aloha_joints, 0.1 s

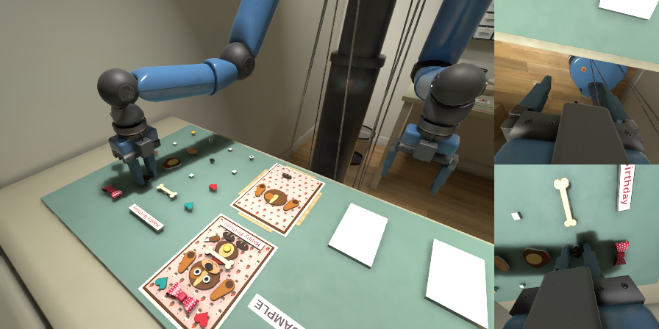R joints 18 24 73 0 -97 -99, 553 -370 29, 0 0 -100, 99 -15 0, 27. L joints 0 -24 130 0 -106 -9, 283 216 54, 0 0 -100, -15 -99 0, 94. Torso joints 755. Base. Camera 866 81 423, -72 -37 -59, -47 89 1
[0.004, -0.416, 2.275, 0.000, -1.857, -0.156, 1.00, 0.315, 0.410, 1.281, -0.003, -1.695, -1.731, 0.29, 0.755, 0.000, 0.000, 0.000]

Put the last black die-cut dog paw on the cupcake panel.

[0.004, -0.416, 2.275, 0.000, -1.857, -0.156, 1.00, 0.315, 0.411, 1.281, -0.003, -1.694, -1.731, 0.13, 0.755, 0.000, 0.000, 0.000]
